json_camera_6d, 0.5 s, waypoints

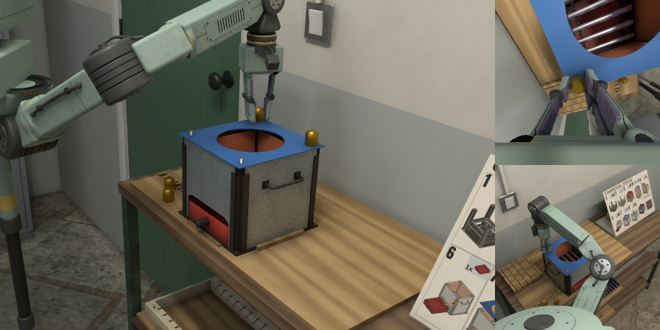R 25 -119 1265, -3 92 39, -95 9 -29, 25. Base. Camera 600, 4 -92 -39
{"arm": {"position": [0.025, -0.119, 1.265], "rotation": [0.301, 0.383, -0.874, -0.953, 0.092, -0.288], "gripper": 0.025}, "base": [0.000, 0.000, 0.000]}

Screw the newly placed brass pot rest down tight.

{"arm": {"position": [0.023, -0.119, 1.266], "rotation": [-0.384, 0.344, -0.857, -0.922, -0.183, 0.340], "gripper": 0.040}, "base": [0.000, 0.000, 0.000]}
